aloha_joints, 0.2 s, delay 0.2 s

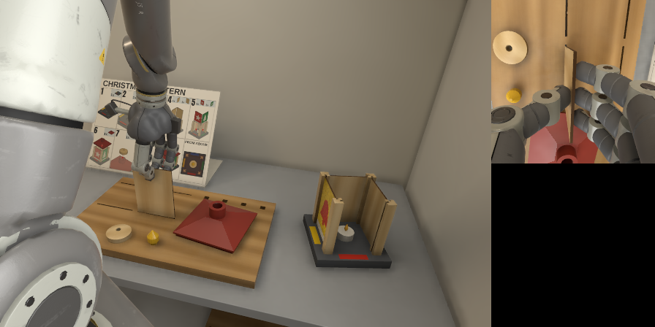R joints -23 27 24 113 -18 40 12, 426 386 156, 3 18 -98, 88 46 11, 0, tips 0 -13 176, 30 9 178, 0 9 178, -30 9 178. Torso joints 753. Camera 61 -220 537, 67 58 -46, 67 -74 5
[-0.402, 0.469, 0.419, 1.971, -0.318, 0.694, 0.206, 0.00, 0.000, -0.013, 0.176, 0.030, 0.009, 0.178, 0.000, 0.009, 0.178, -0.030, 0.009, 0.178, 0.753]

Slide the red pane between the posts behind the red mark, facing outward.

[-0.367, 0.378, 0.392, 1.951, -0.286, 0.837, 0.250, 0.00, 0.000, 0.012, 0.163, 0.030, -0.001, 0.173, 0.000, -0.004, 0.173, -0.030, -0.004, 0.173, 0.753]
